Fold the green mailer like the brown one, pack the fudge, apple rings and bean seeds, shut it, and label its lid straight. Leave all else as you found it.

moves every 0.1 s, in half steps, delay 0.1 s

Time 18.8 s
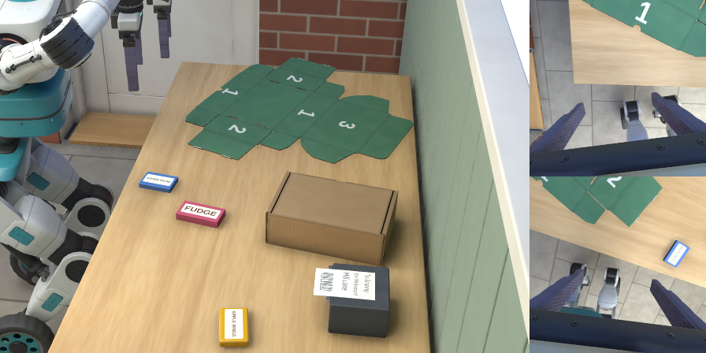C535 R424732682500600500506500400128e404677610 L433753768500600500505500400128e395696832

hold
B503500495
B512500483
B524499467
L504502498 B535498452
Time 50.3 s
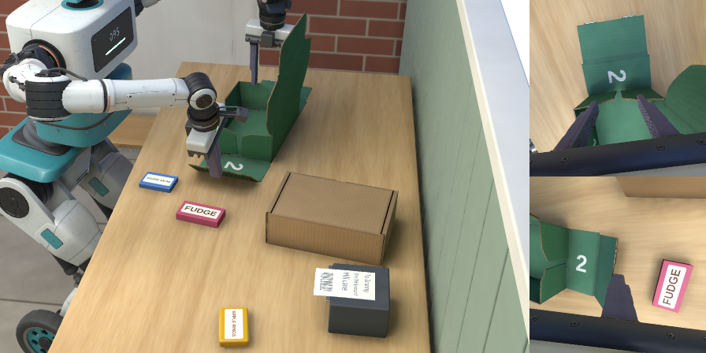C535 R476764627511595530471532410000e400691581 L507759722498600501595502470074e478695789

R522530556527500492500e505536492
R509560518521500494500e495544485
R503566497e493542486
R501558491504500499500e495528491
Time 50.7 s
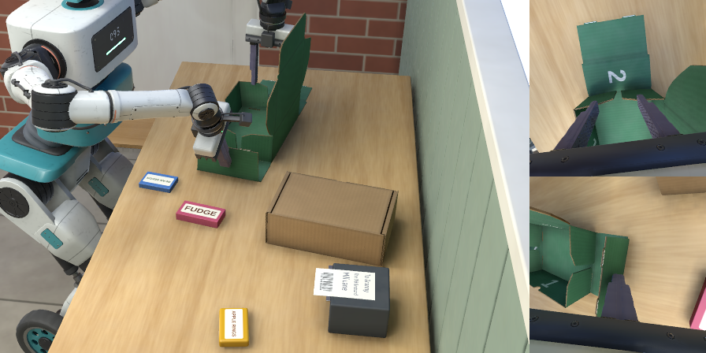C535 R480769639516586548474550418000e401697580 L507759722498600501595502469074e478695789

R501536491504500499500
R501512496504500501510
R506486498504500501507
R509466501504500499516
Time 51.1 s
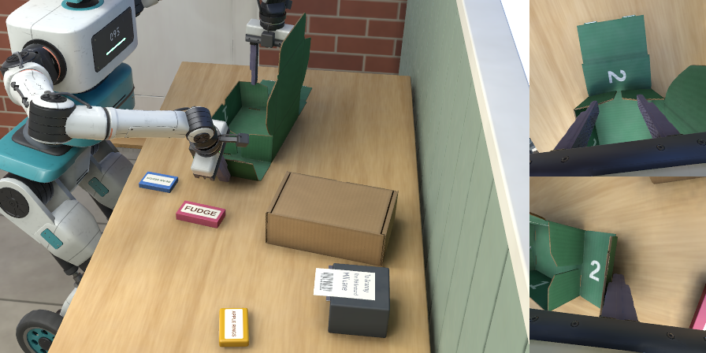C535 R479776638517585551474553420000e400702578 L507759722498600501595502469074e478695789

R517450513511500496500
R525442527518500496522
R531446540512500498500
R534454552504500499522
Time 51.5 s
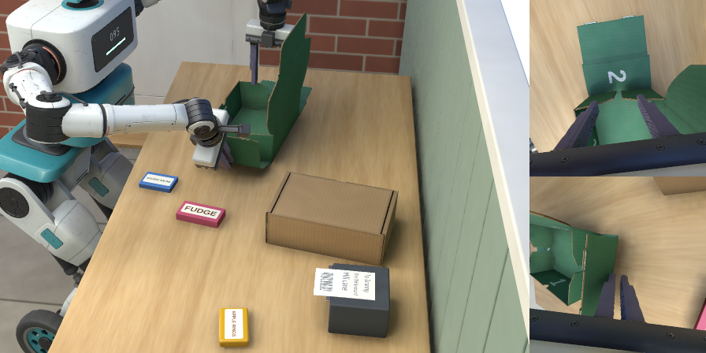C535 R481768639519581556475559423010e399702578 L507759722498600501595502470074e478695789

R535468562500500500500e542474527
R535484566496500501504e549470535
R533496567494502502500
R528504566492502503506
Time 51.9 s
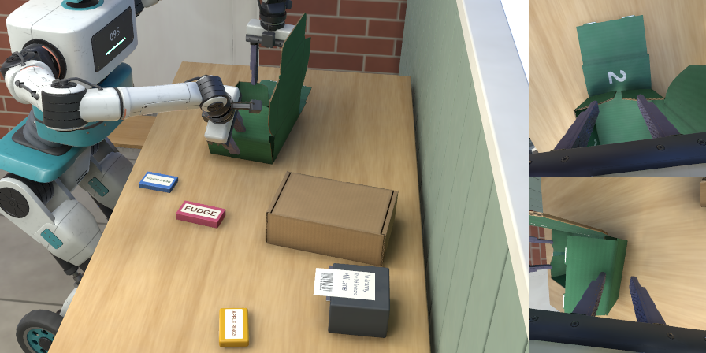C535 R488758653519580558476561424046e408696583 L507759722498600501595503470074e478695789

R525508557489500504500
R519510546483500506506
R513514531477500508500
R509514518471500508500
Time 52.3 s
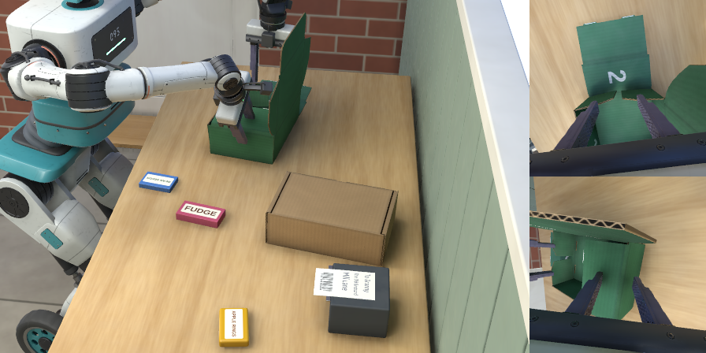C535 R492759665517585550474553419058e418691593 L507759722498600501595503470074e478695789

R507516508468502505500e530454559
R508518505466502500500
R513524502464502494500
R520532497465502491494
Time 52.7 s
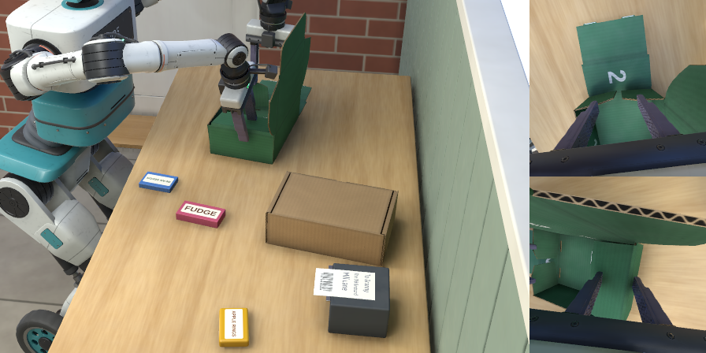C535 R493761667514595528472531409058e425682605 L507759722498600501595503470074e478695789

R524538491464504490500
R526540489465506487485
R528540488472506480500
R529540487477504472490
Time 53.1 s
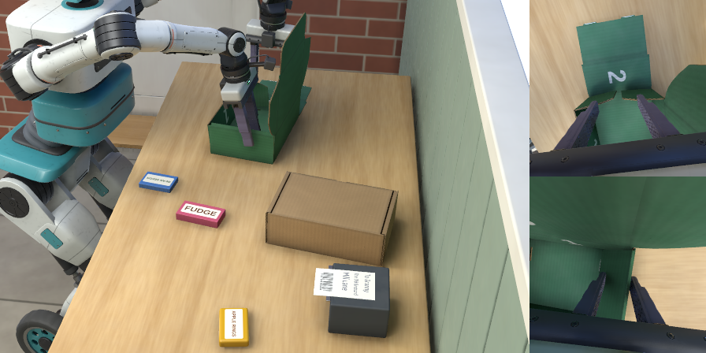C535 R496766665520598503471509405046e429675619 L507759722498600501595503470074e478695789

R525538480484502468484e496482525
R519530482489500464490e496494501
R514520484489500464490e501506491
R510516481487500464490e505516483
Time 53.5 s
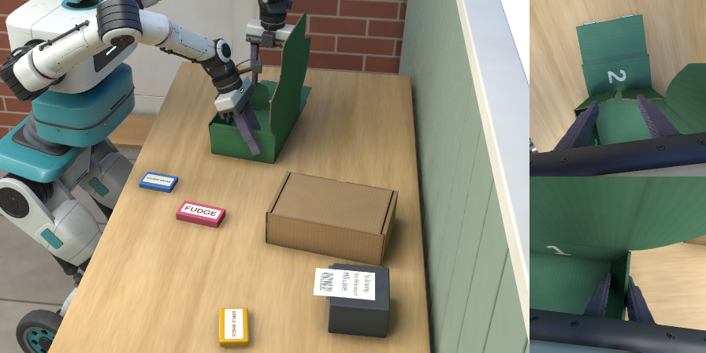C535 R501772661544589486469500405026e429672625 L507759722497600501595503470074e478695789

R511510483487500464488e512530481
R513504483487502464500e516532490
R516498490487504464500 Le503506497
R516494490488504468500
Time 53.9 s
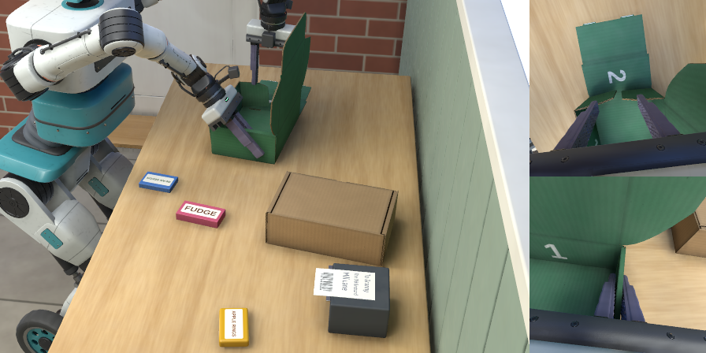C535 R502773659566572480470501404010e431676621 L507759722498600501595503470074e478695789

R510496492493504479497
hold
hold
hold
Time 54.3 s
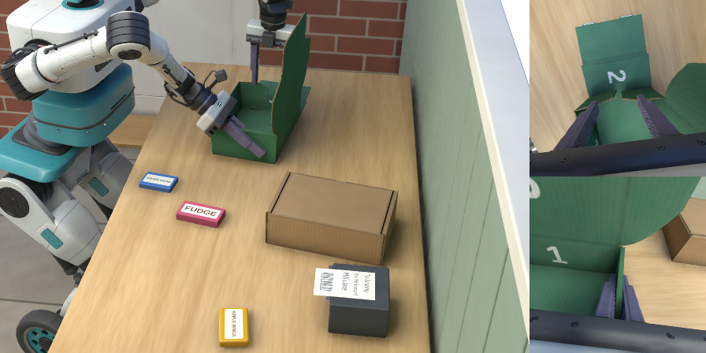C535 R503772658576561477471501404009e433679624 L507759722497600501595503470074e477694789

R507514495
R507528495 L498538501
R507540495 L497538497
R506550494 L497538492
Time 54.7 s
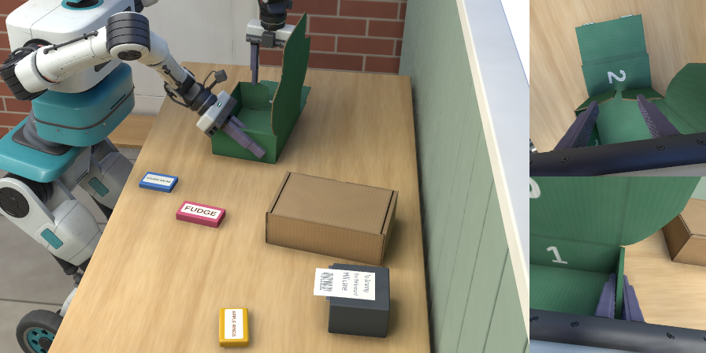C535 R503772658577560477471501404009e433679624 L507759721498600501595503470074e478694789

R506556494 L497538491
R506558494 L495538491
R506552494497504497506
L497538497
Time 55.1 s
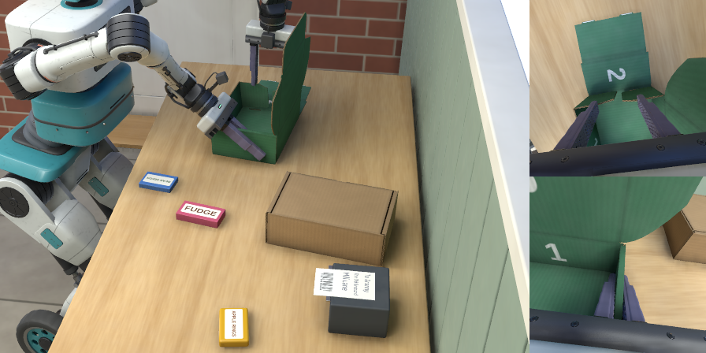C535 R503774658575563478471501404010e433680623 L507759720498600501595502470074e478694787

hold
hold
hold
hold
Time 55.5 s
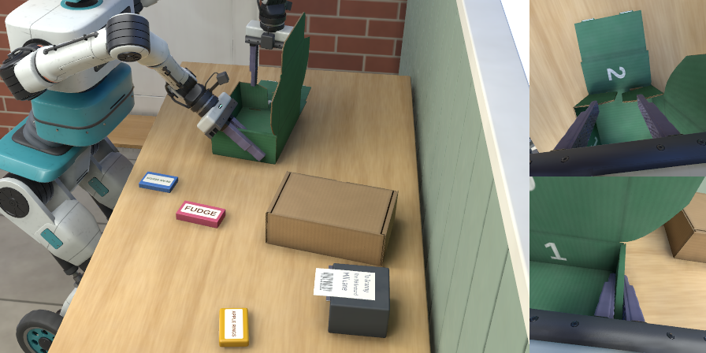C535 R503774658574563478471501404010e433680623 L506759720497600501595503470074e478694787

hold
R510536492 L500500506502508506500
R510530492 L503468514502516506496
R510528492 L509462518499524503500
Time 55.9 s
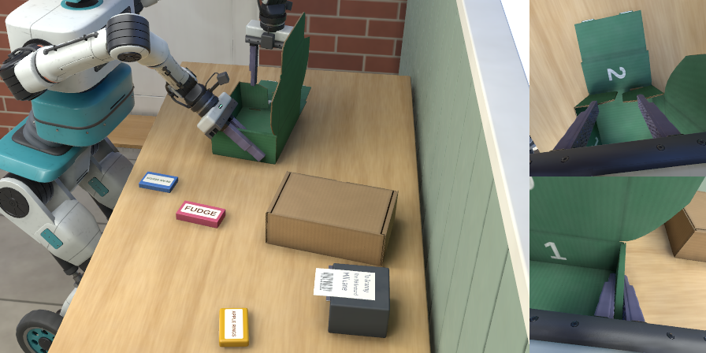C535 R503774658574564478471501404010e433680623 L506759720496600502594504468076e478694787

L511476524498532501491
L513494529500536500500
L515500529500536500488
L514502527498536501500
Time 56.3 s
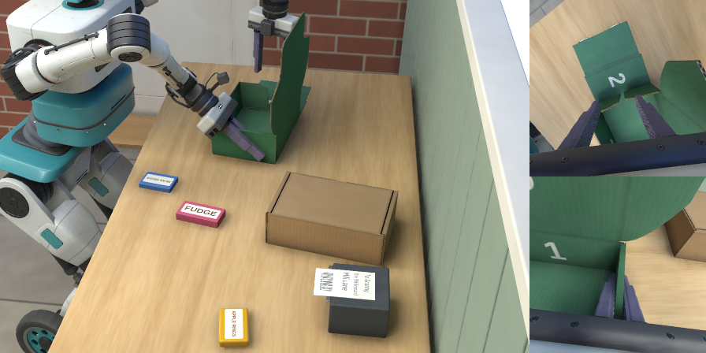C535 R503774658574564478471501404010e433680623 L508752726496600502585504447067e476693791

L514502527498536501497
L512502528500536500500
L512502528500534500497
L512502528500534500500e490500519
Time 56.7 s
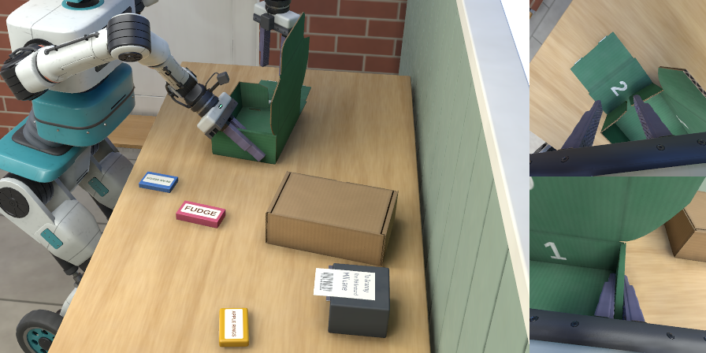C535 R503774658574564478471501404010e433680623 L510752731497600502570503428061e475695795

L514502527500536500497e490500519
L513502525500536500500e490502519
L512504528500536500497
L512502528498536501500
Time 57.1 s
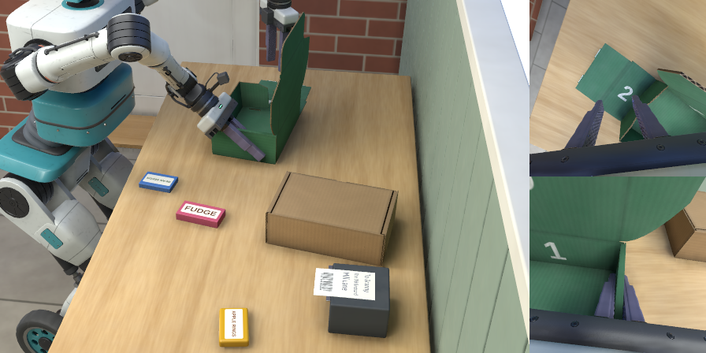C535 R503774658574564478471501404010e433680623 L512751738498600502545503411055e473695799

L514502527498536501497
L514504527500536500500
L514502527500536500496
L514502527500536500500
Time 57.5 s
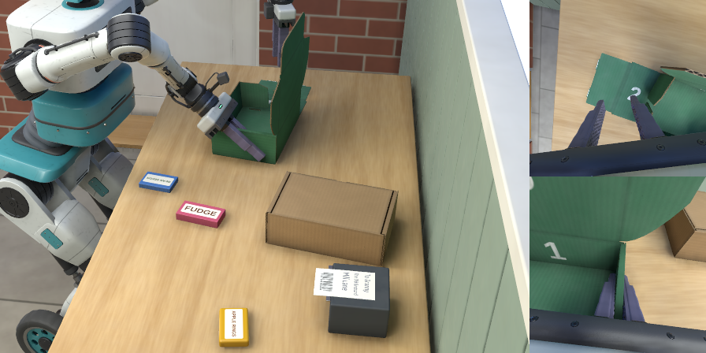C535 R503774658574564478471501404010e433680623 L514751744499600501522502402049e471697803

L513506529500536500494
L515510535500536500500
L517518541497534499487
L520536548497530499500
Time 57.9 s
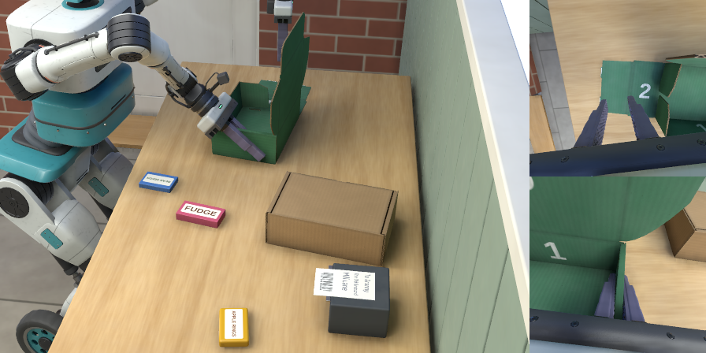C535 R503774658574564478471501404010e433680623 L516751750500600501494501400039e469699807

L520554556500526500487
L520570556500516500500
L518582549
L513580529e488516515
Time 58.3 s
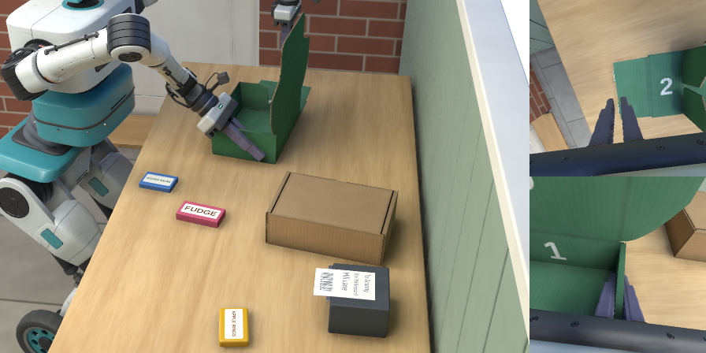C535 R503774658574564478471501404010e433680623 L520762763501600500472500404013e465705813

L509568512e496510506
L504540501e499508503
Le499506503
hold
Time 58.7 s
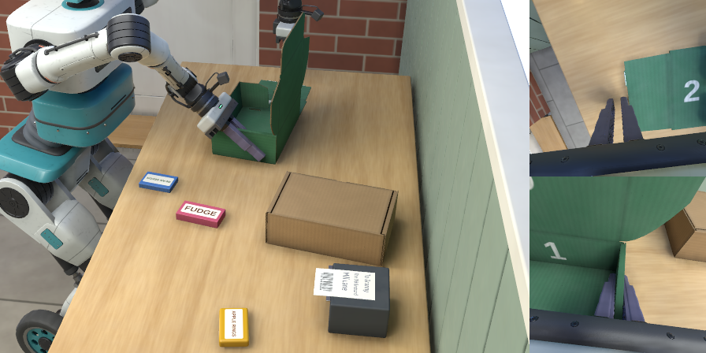C535 R503774658574564478471501404010e433680623 L521775767501600500472500404013e463708815

hold
hold
hold
L504506501
L506508500
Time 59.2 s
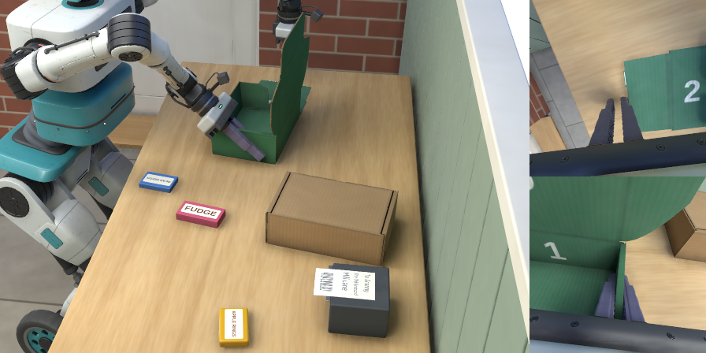C535 R503774658574564478471501404010e433679623 L521775767501600500472500404013e463708815

hold
hold
hold
L504516499
L505526496
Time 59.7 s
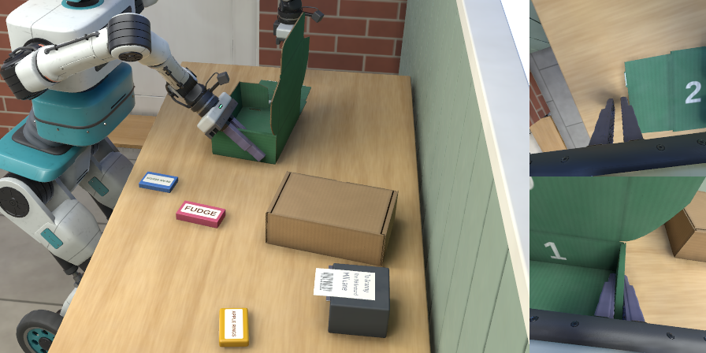C535 R503774658574564478471501404010e433679623 L521776767501600500472500404013e464708815

L502520489
L498508484
L500496487492500503500
L500486489485500505500
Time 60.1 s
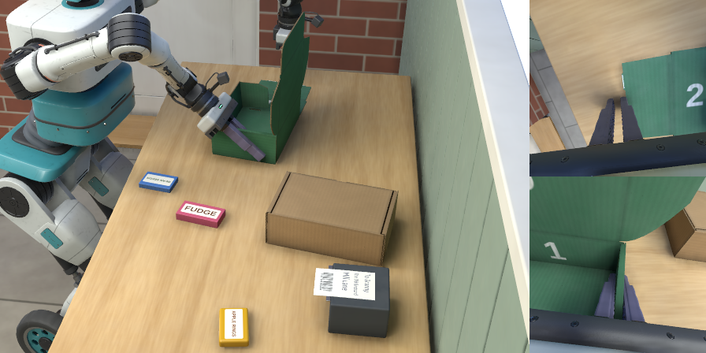C535 R503774658574564478471501404010e433679623 L521779766501600500472501404012e464709814

L500478489479500507500
R511528494 L499474485477502508497
L496468478475502507500
L493460469475500507488
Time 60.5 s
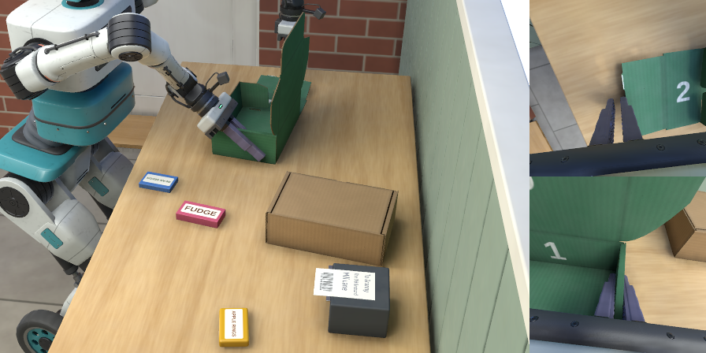C535 R503774658574564478471501404010e433679623 L521774765497599488473487405012e462709816

L489458451474500510500
L484460431472500510500
L478474416469500509500
L478494415469500509500
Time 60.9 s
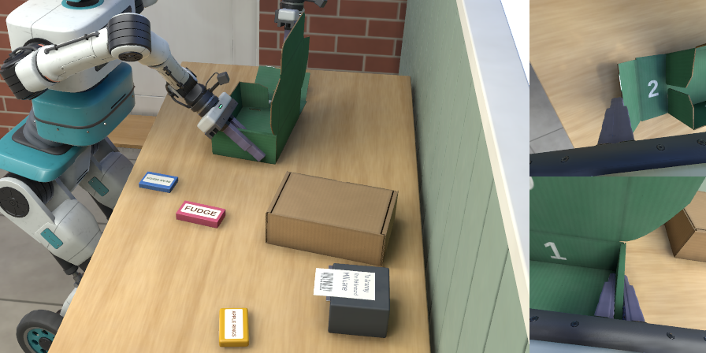C535 R503774658574564478471501404010e433680623 L519765756492595470474468409000e462709817

L488530445473500508500
L499560479479500508500
L505566502489500504500e493516505
L505558509e496508501
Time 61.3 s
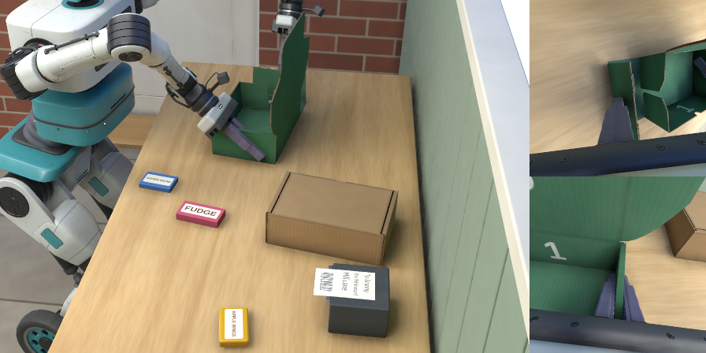C535 R503774658574564478471501404010e433680623 L515769744487587452476450417000e462713817

L505536509498500501500
L506512504496500501510
L507484502496500501507
L507466495494500502516
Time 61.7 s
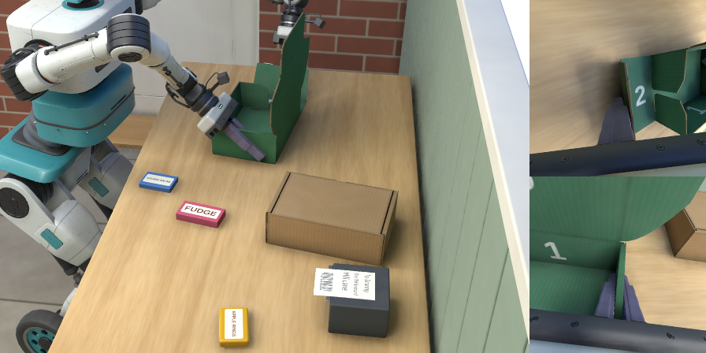C535 R503774658574564478471501404010e433680623 L516777746486585450476448418000e461714818

L506450481489500504500
L505444466483500506530
L501446451
L497456439496500501518
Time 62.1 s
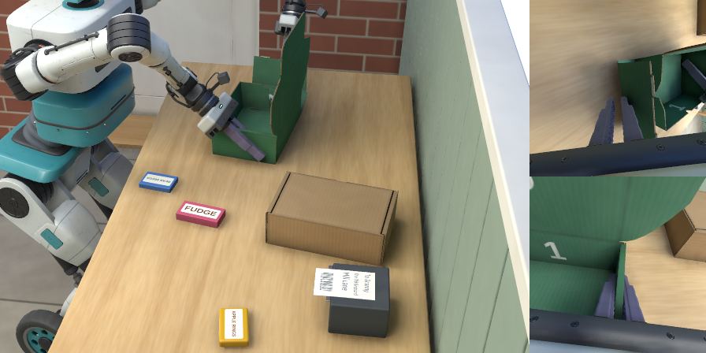C535 R503775658574564478470501404010e433680623 L516768744484581444477442422013e462713817

L494470430500500500500
L493486428504500499504
L489498429506500500500e522484473
L486504431508500499506
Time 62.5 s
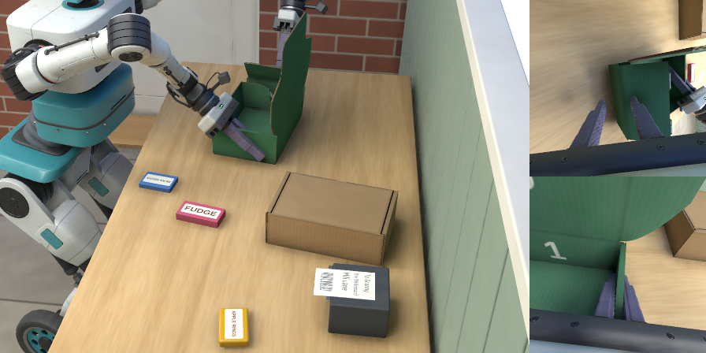C535 R503775658573564477470500405010e433680624 L514759731483580442477440424046e466711813

L489508440512498498500
L491510452516498496506
L493514469523500494500
L498516482529500492500
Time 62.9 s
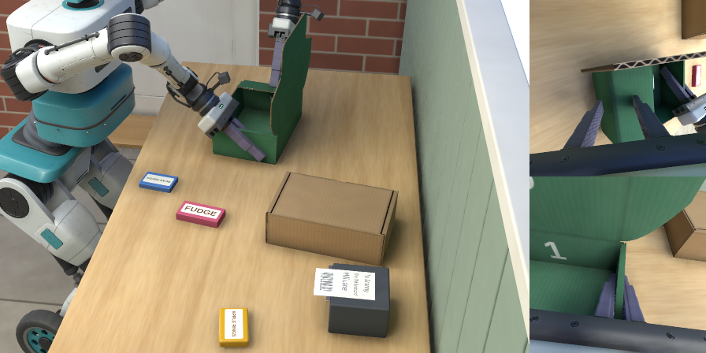C535 R503775658573564477470500405010e433680624 L511759716486585450476448418058e471707806

L502516489529500485500
L505520492527500482500
L510526492525498476500
L517532494524496472494
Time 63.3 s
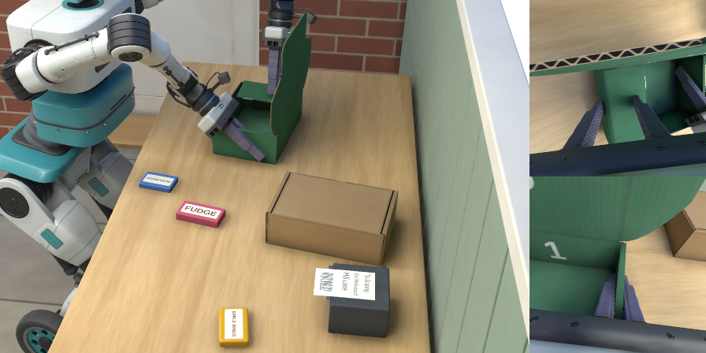C535 R503775658573564477470500405010e433680624 L510761714496595470472470409058e475702798

L524538496524496472500
L528540496522496473485e512484468
L532540501514494467500
L534536505506496464473
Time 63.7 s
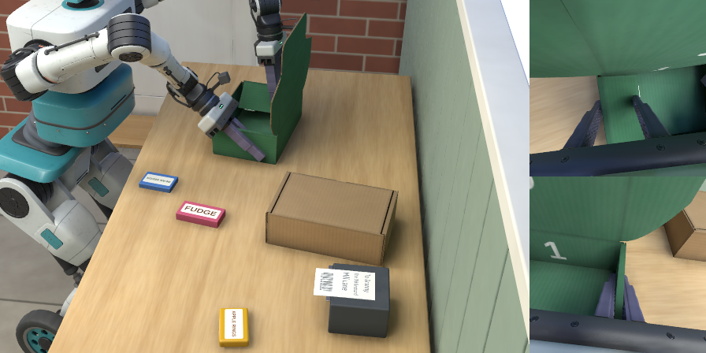C535 R503775658573564477470500405010e433680624 L514767713517598488471493405055e477698791

L529534504495498463500
L523532500489500464490
L522526507489500464490
L521526511491498465490
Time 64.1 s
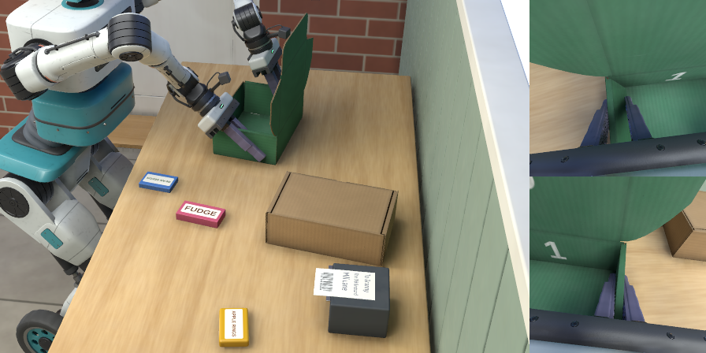C535 R503775658573564476469500405010e434680624 L519771715541590488472500404028e476699796

L524526515493496464490
L528522513493496464490
L527516509493494464490
L524508506495494468500
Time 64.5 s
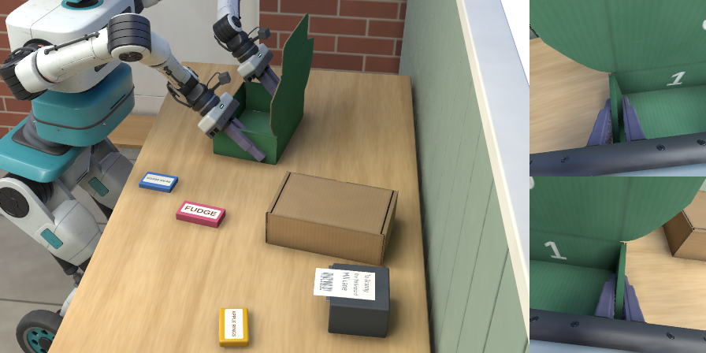C535 R503775658573564476468501405009e434680624 L522771715566572478470499405015e473705803

L514504503497496480497
hold
hold
hold
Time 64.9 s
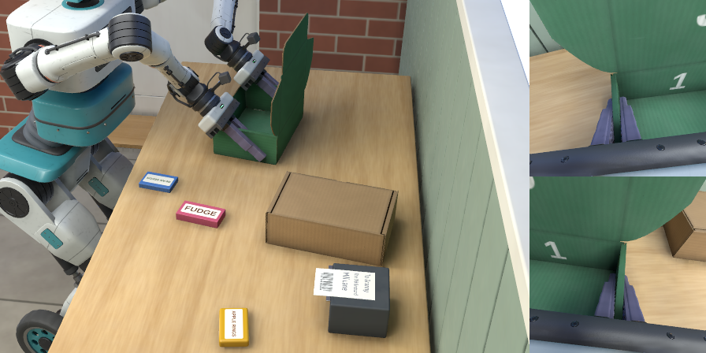C535 R503775658573564476469500405009e434680624 L524772716576560476470499405010e473709804

L510520503
L510534503
L508546504
L506552506e511518483
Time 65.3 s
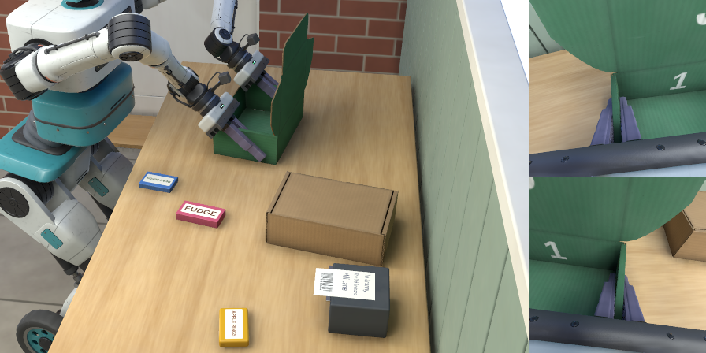C535 R503775658573564476469500405009e434680624 L524772715577559475470500405010e473710804

L506554506e511520483
L508556505e512522481
hold
hold
